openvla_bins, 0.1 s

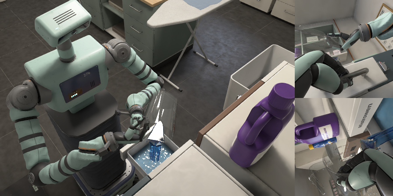R -9 72 785, 54 -82 -18, 78 42 46, 0, tips 9 34 104, 17 42 105, 3 45 105. L -47 151 957, -1 92 -38, -27 37 89, 0, tips 13 -34 103, 17 -40 104, 5 -36 101. Camera 1954, 0 -66 -75

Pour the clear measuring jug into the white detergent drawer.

127 132 124 138 128 129 0 128 128 128 128 128 128 128 128 128 128 128 128 128 128 128 0 128 128 128 128 128 128 128 128 128
